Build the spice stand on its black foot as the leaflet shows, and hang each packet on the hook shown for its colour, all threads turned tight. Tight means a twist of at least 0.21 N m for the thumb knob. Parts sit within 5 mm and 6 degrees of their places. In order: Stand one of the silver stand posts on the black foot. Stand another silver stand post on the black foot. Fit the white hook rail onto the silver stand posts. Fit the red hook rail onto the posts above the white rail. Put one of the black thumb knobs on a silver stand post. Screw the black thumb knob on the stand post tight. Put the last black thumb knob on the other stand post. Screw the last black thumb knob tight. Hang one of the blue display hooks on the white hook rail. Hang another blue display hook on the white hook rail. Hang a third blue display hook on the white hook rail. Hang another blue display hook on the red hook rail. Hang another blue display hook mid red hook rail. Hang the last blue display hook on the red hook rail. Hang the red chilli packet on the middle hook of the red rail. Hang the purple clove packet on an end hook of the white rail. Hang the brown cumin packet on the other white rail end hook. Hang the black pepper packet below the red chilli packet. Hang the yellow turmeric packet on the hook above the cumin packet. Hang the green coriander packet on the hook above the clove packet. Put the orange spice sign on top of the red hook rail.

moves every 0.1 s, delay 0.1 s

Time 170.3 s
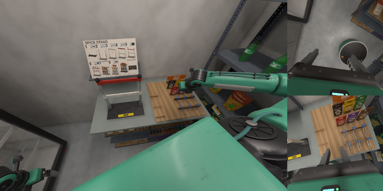C549 R572630373495588547600502508034e647550297 L368669249500600500590500544110e347563174 E474549

R543525485507495499500
R541521490506496500500
R534515495
R524509499501499500500
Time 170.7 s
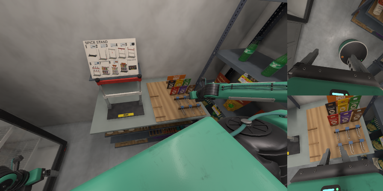C549 R588639369492584554599500514034e649541286 L368669249500600500590500544110e346563174 E474549

R512504501
hold
R500499499
hold
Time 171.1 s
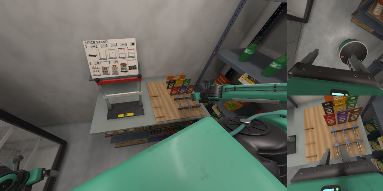C549 R591641369492584554599500515034e649540285 L368669249500600499590500544110e347563174 E474549

hold
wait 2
R499499499
hold
hold
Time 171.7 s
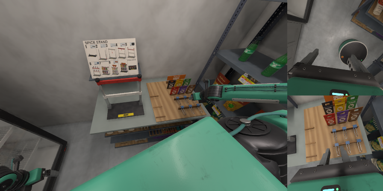C549 R591640369492584554599500514034e649540285 L368669249500600499590500544110e346563174 E474549

hold
R501501499 L500501499
R501505499e500506501 L500505499e500505501
R500512499e500513500 L501511499e500512501
R500518499e500519500 L501518499e500519500
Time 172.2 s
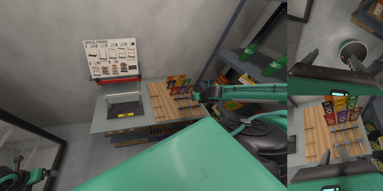C549 R591641369492584554599500514034e649540286 L368670249500600499590500544110e346563174 E474549

R500523499e500523501 L500523500e500523501
R500526499e500524503 L500527499e499524503
R500525499e500524502 L500525499e499524502
R500524499e500524501 L500523500e500524501
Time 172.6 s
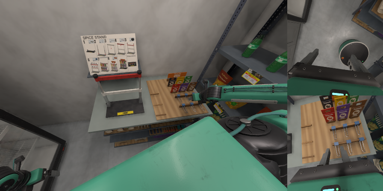C549 R591642369492584554599500515034e649541286 L368671249500600499590500544110e346564175 E474549

R501523499e500524500 L501523499e500524500
R501523498e500524500 L501523499e500524500
R501521499e500523500 L500522499e500523500
R500520499e500522500 L500521499e500522500
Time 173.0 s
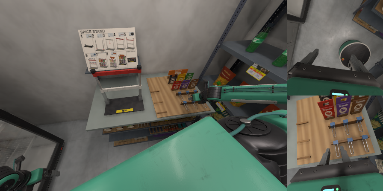C549 R591643369492584554599500515034e649541286 L368671249500600500590500544110e346564175 E474549

R500520499e500522500 L500521499e500521500
R500520499e500521500 L500520499e500521500
R500521499e500522501 L500521499e500522500
R500521499e500521501 L501521499e500521501
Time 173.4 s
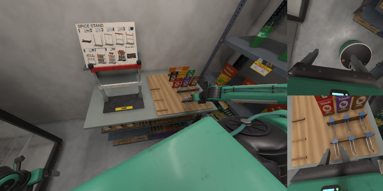C549 R591643369492584554599500515034e649541286 L368671249500600500590500544110e346564175 E474549

R500518499e500520500 L501519499e500520500
R500518499e500520499 L500517500e500520500
R500516499e500520497 L500516499e501520498
R501511499e500515497 L500511499e501515498
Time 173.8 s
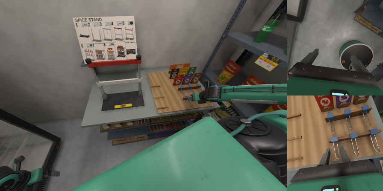C549 R591642369492584554599500515034e649540286 L368670249500600499590500544110e346563175 E474549

Le501507498
hold
hold
hold
